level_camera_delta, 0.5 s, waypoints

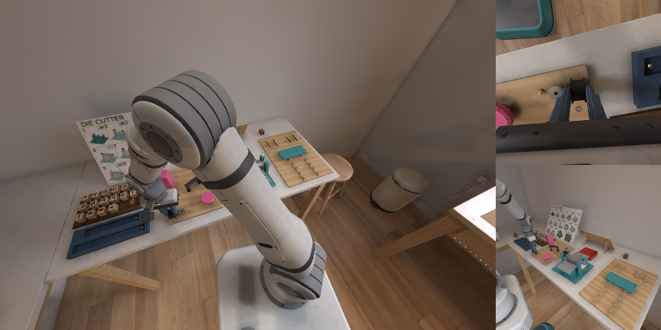R -305 613 293, 0 100 0, -97 0 -22, 22. Base. Camera 657, 0 75 66, 100 0 0

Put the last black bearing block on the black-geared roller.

R631418576500493500478
